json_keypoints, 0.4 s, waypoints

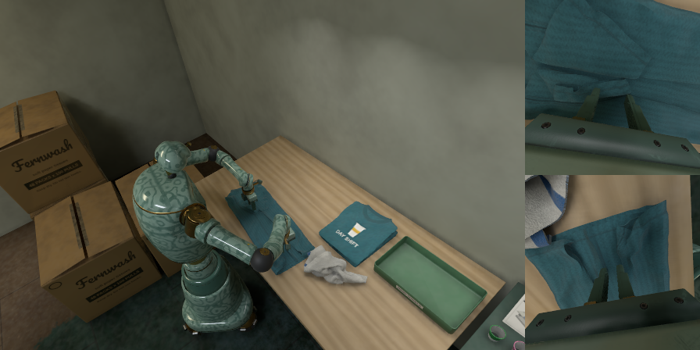R 397 -330 45, -3 1 -100, -100 7 3, 16. L 409 30 53, 0 1 -100, -5 -100 -1, 45. Base. Camera -13 -1184 1428, 30 68 -67, 85 -51 -14
{"right": {"points": [401.5, -331.1, 164.8, 415.4, -331.7, 44.2, 379.3, -329.2, 45.5]}, "left": {"points": [409.4, 28.7, 172.7, 407.1, -2.4, 52.4, 410.6, 62.1, 53.0]}, "base": [0.0, 0.0, 0.000]}

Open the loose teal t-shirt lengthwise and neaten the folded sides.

{"right": {"points": [390.2, -336.4, 184.1, 406.7, -341.1, 63.9, 372.2, -330.1, 64.2]}, "left": {"points": [409.4, 28.7, 172.7, 407.1, -2.5, 52.4, 410.6, 62.1, 53.0]}, "base": [0.1, 0.1, 0.000]}
